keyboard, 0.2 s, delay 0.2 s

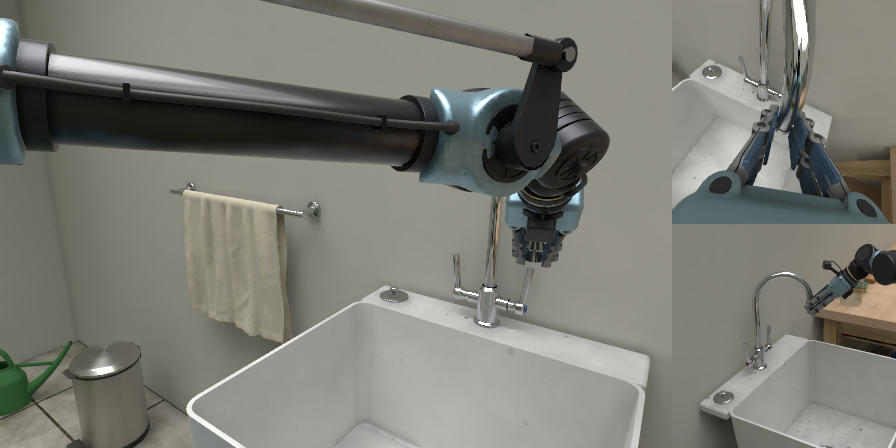R 300 204 636, 29 68 67, 92 0 -39, 23. Camera 1293, 0 25 97, 100 1 0

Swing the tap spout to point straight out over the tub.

> a37 w13 e3 x5
